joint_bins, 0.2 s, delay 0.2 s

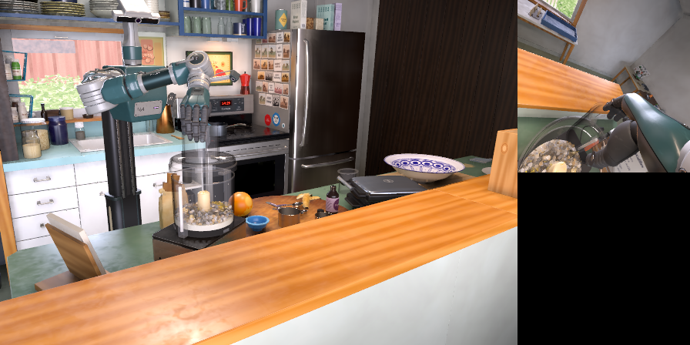R joints 88 35 -72 77 38 -101 80, 698 -251 401, 9 -10 -99, 63 -76 14, 78, tips 15 0 125, 20 99 126, 4 87 126, -12 89 121, -27 91 109. Torso joints 915. Base. Camera 1498 -1020 612, -59 76 -27, 79 62 1

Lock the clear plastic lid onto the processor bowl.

128 128 128 128 128 128 128 168 128 128 128 128 128 128 128 128 128 128 128 128 128 128 128 128 128 128 128
